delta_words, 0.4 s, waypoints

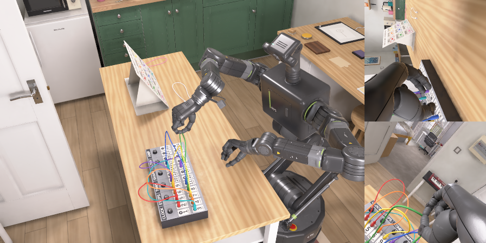R -63 882 1013, -24 96 -13, -85 -27 -46, 0, tips 18 40 107, 19 52 108, 6 45 62, -10 43 56, -22 42 51. L 118 1073 1045, -66 74 -16, 23 -1 -97, 25, tips 16 -27 124, 24 -67 125, 7 -67 126, -10 -41 66, -21 -39 59. Base. Camera 1213, -4 63 78, 100 6 0

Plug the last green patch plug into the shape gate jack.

R right 55 down 7 away 18 tipaway 2 tipright 4t503521485i505481485m500499501r500500500l500500500 L right 23 down 28 away 52 tipnear 1 tipleft 4 close 1t499499500i500500500m500500500r500500500l500500499 B500500500
